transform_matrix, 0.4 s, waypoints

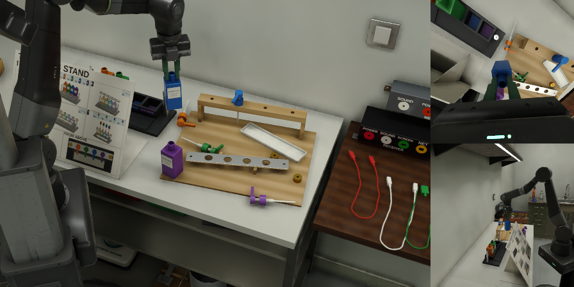R 317 -428 1095, -1 -1 -100, -3 -100 1, 21. Base. Camera -1065 -189 2095, 71 -19 -67, -25 -97 1
matrix: 1.000 -0.027 -0.008 0.317 -0.027 -1.000 -0.007 -0.428 -0.008 0.007 -1.000 1.095; gripper: 0.021
base: 0.000 0.000 0.000

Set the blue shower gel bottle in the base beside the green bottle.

matrix: 0.890 -0.455 0.001 0.417 -0.455 -0.890 0.000 -0.372 0.001 -0.001 -1.000 1.119; gripper: 0.019
